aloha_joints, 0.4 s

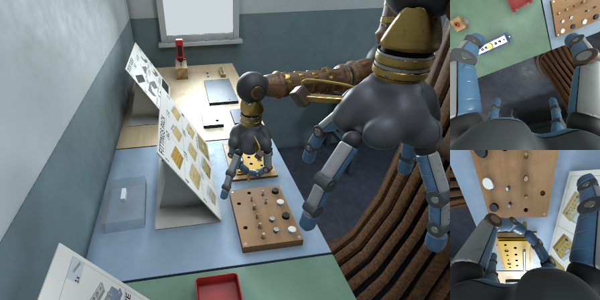R joints 61 -8 -62 96 -7 -92 54, 510 -178 84, 0 0 -100, 60 -80 0, 2, tips 0 -11 163, 127 0 171, 0 11 164, -127 0 171. L joints 71 49 -98 128 52 -109 159, 491 240 362, 0 -1 -100, 26 -97 0, 195, tips 0 110 179, 110 0 179, 0 -110 179, -110 0 179. Torso joints 658. Base. Camera 785 516 672, -23 -80 -56, -96 28 -2
[1.240, 0.856, -1.717, 2.242, 0.912, -1.895, 2.779, 1.00, 0.000, 0.110, 0.179, 0.110, 0.000, 0.179, 0.000, -0.110, 0.179, -0.110, 0.000, 0.179, 1.058, -0.133, -1.076, 1.681, -0.114, -1.614, 0.941, 0.01, 0.000, -0.011, 0.163, 0.127, 0.000, 0.171, 0.000, 0.011, 0.164, -0.127, 0.000, 0.171, 0.658, 0.000, 0.000, 0.000]

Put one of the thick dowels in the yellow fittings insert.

[1.238, 0.856, -1.717, 2.241, 0.912, -1.895, 2.779, 1.00, 0.000, 0.110, 0.179, 0.110, 0.000, 0.179, 0.000, -0.110, 0.179, -0.110, 0.000, 0.179, 1.107, -0.211, -0.872, 1.765, -0.163, -1.624, 0.678, 0.00, 0.000, -0.007, 0.161, 0.127, 0.000, 0.171, 0.000, 0.005, 0.160, -0.127, 0.000, 0.171, 0.658, 0.000, 0.000, 0.000]
